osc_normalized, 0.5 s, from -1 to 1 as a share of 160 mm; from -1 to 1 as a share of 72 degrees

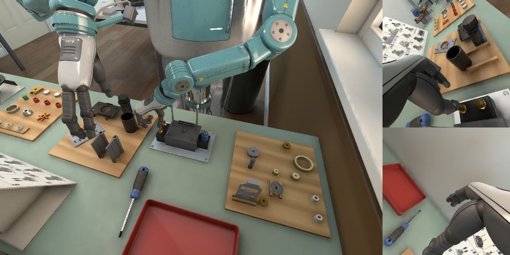R 529 -199 306, 0 0 -100, 100 0 0, 96, tips 15 -12 123, 21 106 124, 4 106 125. L 360 -157 87, -1 1 -100, -12 99 1, 19, tips 14 -22 125, 15 -69 126, 6 -43 74. Base. Camera 801 0 567, -67 -3 -74, -5 100 1

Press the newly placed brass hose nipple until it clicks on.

[0.000, 0.000, 0.000, 0.000, 0.000, 0.000, -1.00, 0.000, 0.000, 0.000, 0.000, 0.000, 0.000, 0.000, 0.000, 0.000, 0.008, 0.005, 0.002, 0.000, 0.000, 0.000, 0.61, 0.004, -0.013, -0.007, 0.000, 0.000, 0.000, 0.000, 0.000, 0.000, 0.000, 0.000, 0.000]
